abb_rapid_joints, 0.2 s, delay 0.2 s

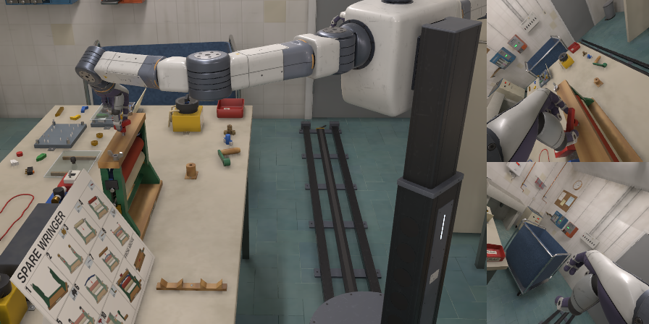R joints 77 89 -86 116 -154 34 -111, 574 -440 333, 49 -4 -87, 87 -8 50, 52, tips 15 13 124, 24 80 125, 7 80 125, -10 40 66, -22 39 59. L joints 89 80 -92 63 126 -74 -72, 503 585 291, 0 0 -100, -67 75 0, 21, tips 15 -22 124, 15 -72 125, 6 -43 75, -10 -40 66, -22 -39 60. Torso joints 783. Base. Camera -774 1296 882, 66 -60 -45, -68 -74 -2
T_ROB_R: MoveAbsJ [77.1,89.1,-86.4,115.7,-154.4,34.0,-110.8], vmax, fine, tool0;
T_ROB_R: g_MoveTo 51.6;
T_ROB_R: Set_thumb [15.3,13.4,124.3];
T_ROB_R: Set_index [23.8,79.8,125.1];
T_ROB_R: Set_middle [6.6,80.3,125.2];
T_ROB_R: Set_ring [-9.7,40.2,66.1];
T_ROB_R: Set_little [-21.8,38.9,59.2];
T_ROB_L: MoveAbsJ [88.6,80.4,-91.6,62.7,126.2,-73.6,-71.8], vmax, fine, tool0;
T_ROB_L: g_MoveTo 20.9;
T_ROB_L: Set_thumb [14.8,-21.7,123.9];
T_ROB_L: Set_index [15.2,-72.1,125.1];
T_ROB_L: Set_middle [5.9,-43.0,74.6];
T_ROB_L: Set_ring [-9.9,-40.1,66.1];
T_ROB_L: Set_little [-21.6,-39.0,59.7];
Set_torso [782.7];
Set_base [0.0,0.0,0.0];

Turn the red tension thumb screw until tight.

T_ROB_R: MoveAbsJ [77.1,89.5,-86.5,115.9,-154.5,33.8,-110.7], vmax, fine, tool0;
T_ROB_R: Set_thumb [15.4,13.5,124.3];
T_ROB_R: Set_index [23.8,80.7,125.0];
T_ROB_R: Set_middle [6.5,80.8,125.1];
T_ROB_R: Set_ring [-9.7,40.3,65.6];
T_ROB_R: Set_little [-21.6,38.8,59.3];
T_ROB_L: MoveAbsJ [89.5,78.0,-89.0,58.6,125.9,-81.4,-78.0], vmax, fine, tool0;
T_ROB_L: g_MoveTo 15.5;
T_ROB_L: Set_thumb [7.3,-24.1,123.2];
T_ROB_L: Set_index [16.8,-67.5,124.4];
T_ROB_L: Set_middle [5.8,-43.1,74.8];
T_ROB_L: Set_little [-20.5,-39.0,59.8];
